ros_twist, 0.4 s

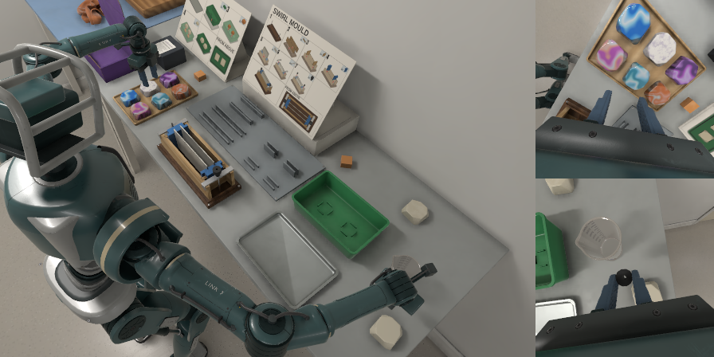R 438 -684 96, 42 -5 -91, -12 -99 0, 25. L 525 422 145, 0 -1 -100, 96 26 0, 45. Base. Camera -71 -669 1087, 46 39 -80, 66 -75 1

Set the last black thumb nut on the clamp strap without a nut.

right_twist: {linear: {x: 0.006, y: 0.232, z: 0.035}, angular: {x: -0.01, y: 0.00, z: 0.37}}
right_gripper: {position: 0.000}
left_twist: {linear: {x: 0.000, y: 0.000, z: 0.000}, angular: {x: 0.00, y: 0.00, z: 0.00}}
left_gripper: {position: 0.045}
cmd_vel: {linear: {x: 0.000, y: 0.000}, angular: {z: 0.000}}
